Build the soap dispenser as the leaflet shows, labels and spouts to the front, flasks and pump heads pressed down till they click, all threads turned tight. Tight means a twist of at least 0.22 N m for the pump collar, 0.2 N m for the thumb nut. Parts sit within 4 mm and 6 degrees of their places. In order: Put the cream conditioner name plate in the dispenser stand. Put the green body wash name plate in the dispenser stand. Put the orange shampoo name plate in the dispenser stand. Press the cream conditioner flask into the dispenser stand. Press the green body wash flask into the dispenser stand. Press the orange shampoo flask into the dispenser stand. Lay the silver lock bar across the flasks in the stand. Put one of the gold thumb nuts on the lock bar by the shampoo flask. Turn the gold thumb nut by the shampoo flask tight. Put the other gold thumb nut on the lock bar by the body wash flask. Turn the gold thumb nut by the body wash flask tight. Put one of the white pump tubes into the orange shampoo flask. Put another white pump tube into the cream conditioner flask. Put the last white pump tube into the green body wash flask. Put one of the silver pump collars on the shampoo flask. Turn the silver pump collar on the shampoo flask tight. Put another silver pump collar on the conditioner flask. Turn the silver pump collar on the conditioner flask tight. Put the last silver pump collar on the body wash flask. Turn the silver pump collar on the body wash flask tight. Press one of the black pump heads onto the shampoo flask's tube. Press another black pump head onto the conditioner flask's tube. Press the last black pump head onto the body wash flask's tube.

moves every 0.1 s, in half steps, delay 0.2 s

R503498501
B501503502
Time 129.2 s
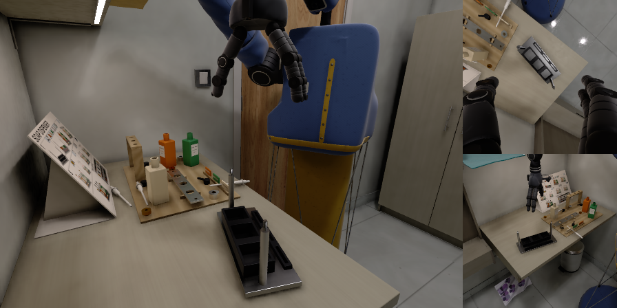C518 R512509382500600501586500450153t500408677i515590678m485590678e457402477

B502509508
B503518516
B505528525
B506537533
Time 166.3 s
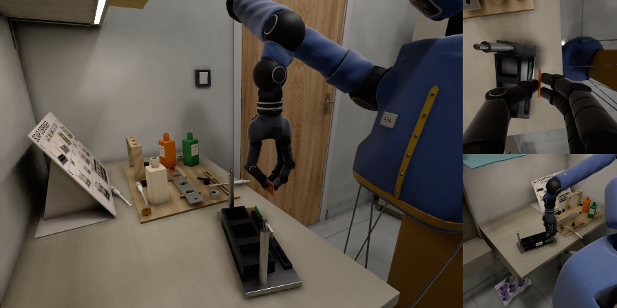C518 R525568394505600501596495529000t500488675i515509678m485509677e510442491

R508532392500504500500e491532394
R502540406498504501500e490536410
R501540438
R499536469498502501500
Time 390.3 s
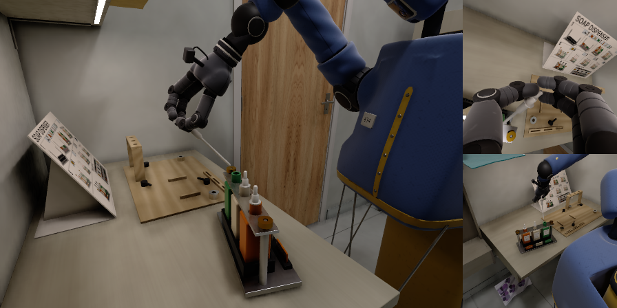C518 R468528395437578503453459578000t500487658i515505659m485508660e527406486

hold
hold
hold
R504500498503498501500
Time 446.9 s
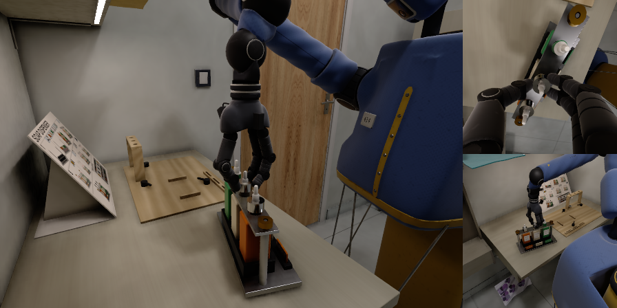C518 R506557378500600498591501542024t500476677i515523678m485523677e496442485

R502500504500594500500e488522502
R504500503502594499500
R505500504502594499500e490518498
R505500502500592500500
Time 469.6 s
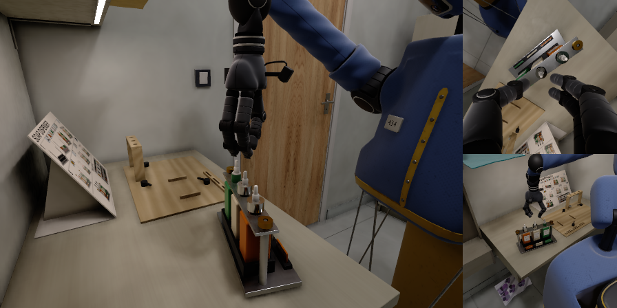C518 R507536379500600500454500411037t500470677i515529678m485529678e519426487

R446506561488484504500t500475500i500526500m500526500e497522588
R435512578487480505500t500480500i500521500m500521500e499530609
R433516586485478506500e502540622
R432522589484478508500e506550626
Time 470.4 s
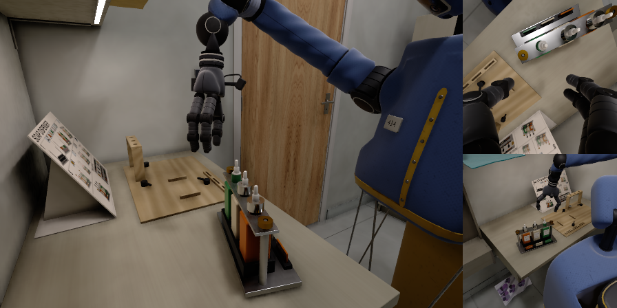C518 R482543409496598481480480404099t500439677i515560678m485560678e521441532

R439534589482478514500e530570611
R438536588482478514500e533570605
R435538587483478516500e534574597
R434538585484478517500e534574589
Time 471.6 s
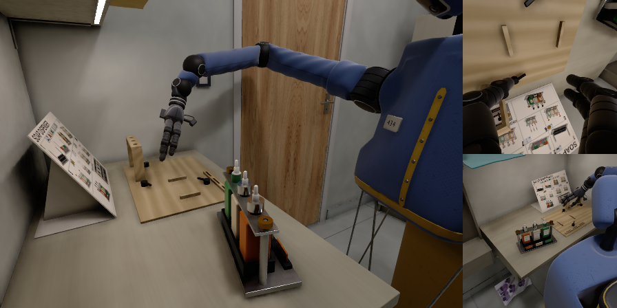C518 R437570463483579441544452424100t500438677i515560678m485560678e540483581

R415542527489474540500
R430530508494480535500e476542490
R450522495496488527500e480548492
R473512487498494517500e486534494
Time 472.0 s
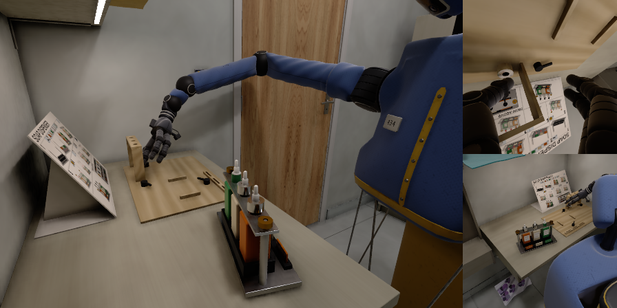C518 R418580472477568430570461440100t500438677i515560678m485560678e536491580

R492508486
R498500488
R501498493
hold
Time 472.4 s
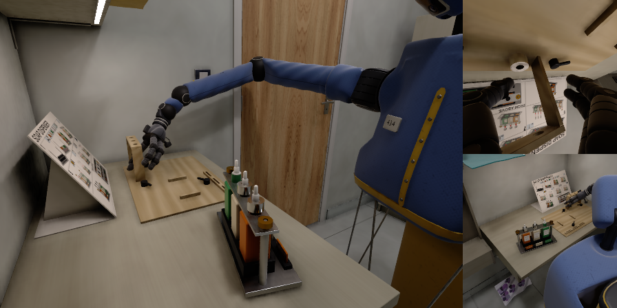C518 R413583470474564428576468444100t500438677i515560678m485560678e534495579

hold
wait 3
R504494498
hold
hold
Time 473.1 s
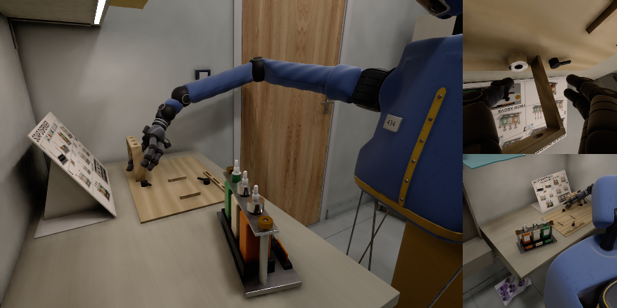C518 R413583470474564428576468443100t500438677i515560678m485560678e534495579

hold
R504498500502496504500
R506502503503490510500
R509504504504486516500
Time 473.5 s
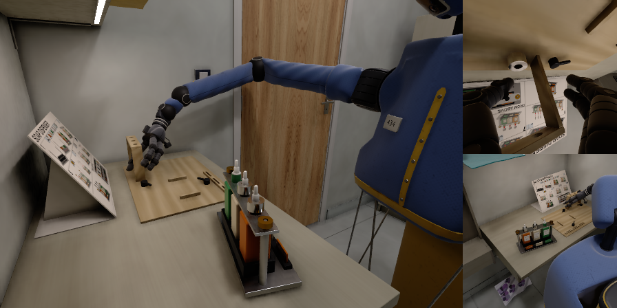C518 R413583470474564428577469444100t500438677i515560678m485560678e534495579

R510506506506484520500
R511508508508484519500e502512504
R508512507507484517500e500524504
R506520503504490512500
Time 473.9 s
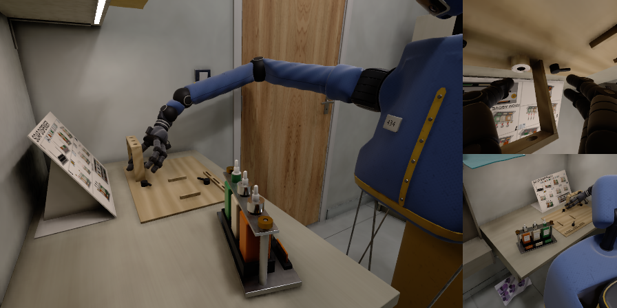C518 R415585471474564428586482452100t500438677i515560678m485560678e536496581

R505524502
R502518499
R502512499
R502506499
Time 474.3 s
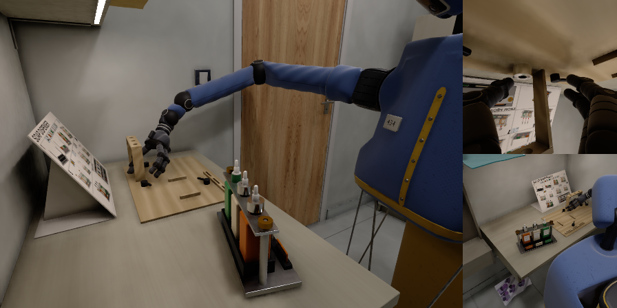C518 R415590472474564428589487456100t500438677i515560678m485560678e535499581

hold
hold
hold
R505496497
R509496495
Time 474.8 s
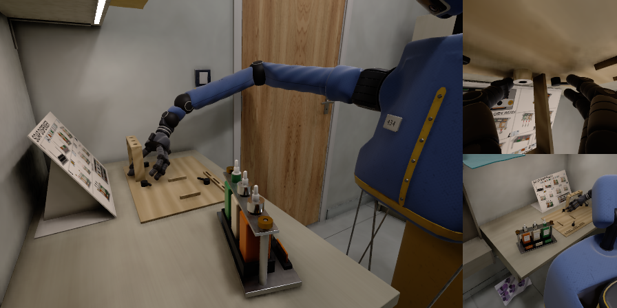C518 R415592472474564428589487456100t500438677i515560678m485560678e535500581

R512494496
R513494495
R515496494
R514498492
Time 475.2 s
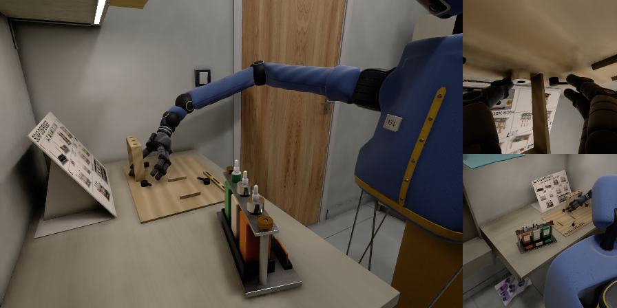C518 R417591472474564428589487456100t500438677i515560678m485560678e536500582

R512498493
R513496495
R513496495
R513496495
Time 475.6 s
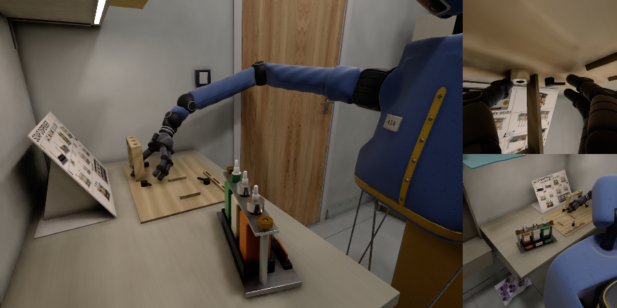C518 R419591471474564428589487456100t500438677i515560678m485560678e538500583

R513498495
R513498495
R513496495
R513496495
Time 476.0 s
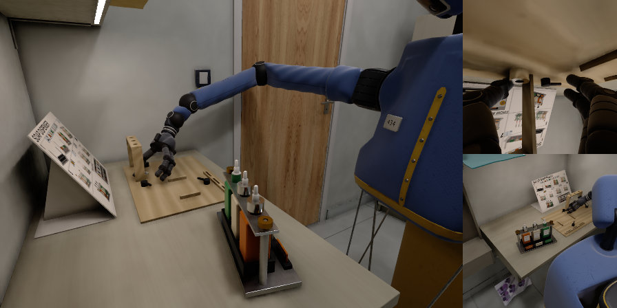C518 R422591470474564428589487456100t500438677i515560678m485560678e539500584

R513496495
R512498493
R512498493
hold
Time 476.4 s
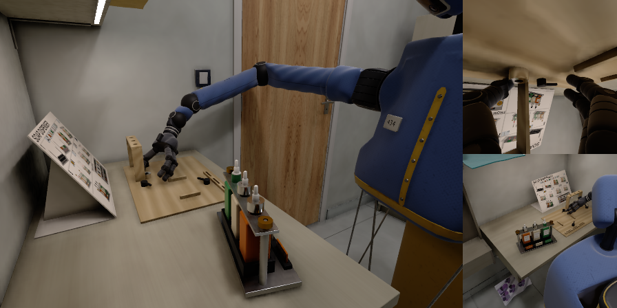C518 R424591469474564428589487456100t500438677i515560678m485560678e540500585

R505496497
hold
hold
hold
R506496499
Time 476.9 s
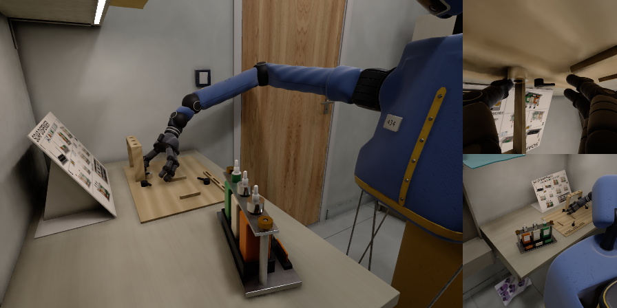C518 R425591468474564428589487456100t500438677i515560678m485560678e540501585

R509494500501500497500
R512494501502500495500
R513494500501500493500
R513494500501500493500
R513494500501500493500
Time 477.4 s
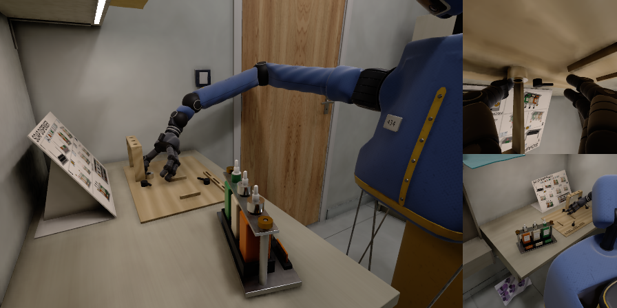C518 R427591469476565428588484456100t500438677i515560678m485560678e541500586

R512496498
R512496498
R513496500e503496501
R515496499
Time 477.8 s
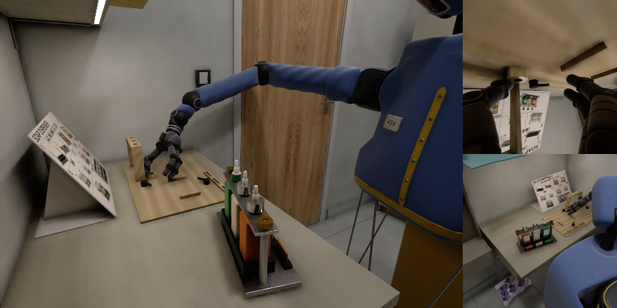C518 R429591469478566428588481456100t500438677i515560678m485560678e541500586

R514496497
R512498498
R513498500
R513496500
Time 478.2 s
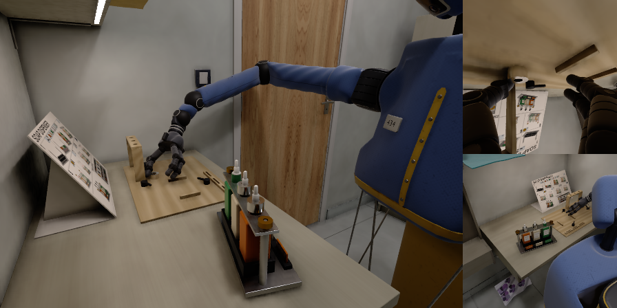C518 R432591469478566428588481456100t500438677i515560678m485560678e543499587

R513496500
R514496497
R514496497
R512496498
